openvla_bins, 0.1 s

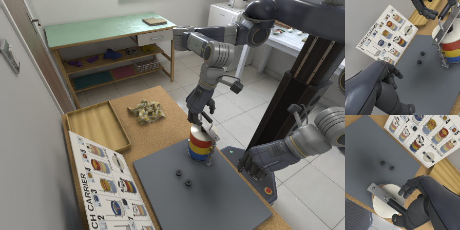R 120 5 669, 35 48 81, -79 62 -3, 44, tips 16 17 125, 24 76 126, 6 77 126, -10 40 66, -22 39 59. L 247 164 547, -1 72 69, 100 0 2, 43, tips 15 -7 125, 15 -87 126, 6 -43 74, -10 -40 66, -21 -39 60. Base. Camera 707, 2 -72 -69

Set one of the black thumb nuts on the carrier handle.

125 124 124 128 128 128 118 128 128 128 128 128 128 128 128 128 128 128 128 128 128 128 116 129 136 127 136 138 115 128 128 128 128 128 128 128 128 128 128 128 128 128 128 128 128 128 128
